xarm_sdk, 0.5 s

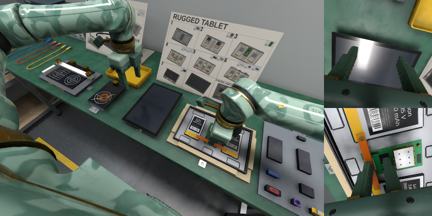R 430 -26 833, -1 0 -100, 100 0 -1, 19. L 454 320 934, 0 0 -100, 100 1 0, 66. Base. Camera 174 36 1264, 53 29 -80, 49 -87 0
right.set_servo_cartesian([430.1, -26.3, 833.4, -179.7, -0.3, 90.2])
right.set_gripper_position(148)
left.set_servo_cartesian([453.6, 320.4, 934.0, -179.9, 0.1, 90.5])
left.set_gripper_position(508)
base.move(0.0, 0.0, 0.0)

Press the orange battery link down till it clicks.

right.set_servo_cartesian([426.9, -38.7, 852.8, -179.9, 0.0, 86.4])
right.set_gripper_position(326)
left.set_servo_cartesian([454.5, 320.4, 934.0, -179.9, 0.1, 90.5])
